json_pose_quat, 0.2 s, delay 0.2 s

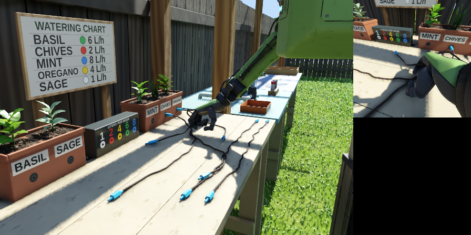R 315 -465 37, 13 50 -86, 96 -30 -3, 13, tips 17 27 107, 17 67 108, 6 43 74, -10 40 66. Base. Camera 222 552 370, 17 -95 -26, -98 -18 0
{"arm": {"position": [0.315, -0.465, 0.037], "rotation": [0.168, -0.778, -0.569, -0.207], "gripper": 0.013, "thumb": [0.017, 0.027, 0.107], "index": [0.017, 0.067, 0.108], "middle": [0.006, 0.043, 0.074], "ring": [-0.010, 0.040, 0.066]}, "base": [0.000, 0.000, 0.000]}

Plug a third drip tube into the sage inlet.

{"arm": {"position": [0.314, -0.466, 0.037], "rotation": [0.167, -0.778, -0.569, -0.208], "index": [0.016, 0.068, 0.108], "middle": [0.006, 0.044, 0.075]}, "base": [0.000, 0.000, -0.002]}
